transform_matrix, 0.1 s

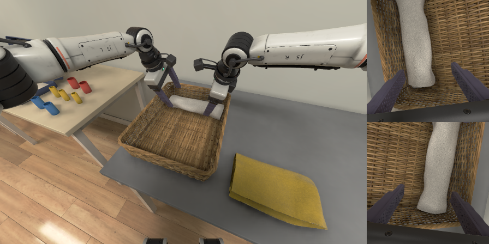R 597 -111 894, 41 7 -91, 87 -32 37, 96. L 655 43 893, 27 -32 -91, -87 32 -37, 95. Base. Head 0 46. Camera 151 0 1235, 70 0 -72, 0 -100 0
right matrix: 0.268 0.870 0.414 0.597 0.945 -0.322 0.065 -0.111 0.190 0.374 -0.908 0.894; gripper: 0.096
left matrix: -0.414 -0.871 0.265 0.655 -0.889 0.323 -0.325 0.043 0.197 -0.370 -0.908 0.893; gripper: 0.095
base: 0.000 0.000 0.000
head: 0.002 0.799

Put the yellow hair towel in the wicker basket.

right matrix: 0.240 0.907 0.346 0.570 0.952 -0.289 0.098 -0.107 0.189 0.306 -0.933 0.923; gripper: 0.088
left matrix: -0.361 -0.908 0.214 0.620 -0.911 0.293 -0.290 0.050 0.201 -0.300 -0.933 0.922; gripper: 0.087
